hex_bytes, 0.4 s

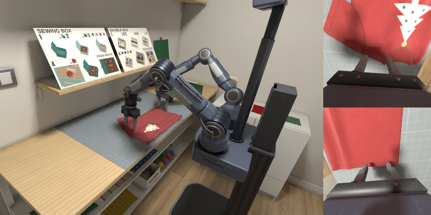R 66 629 1304, 0 100 0, -85 0 53, 55. L -136 629 985, 0 100 0, 84 0 -54, 55. Base. Camera 684, 4 45 89, 100 -9 0

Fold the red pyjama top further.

7F380587B8008008008078107F287D800800800806800800800
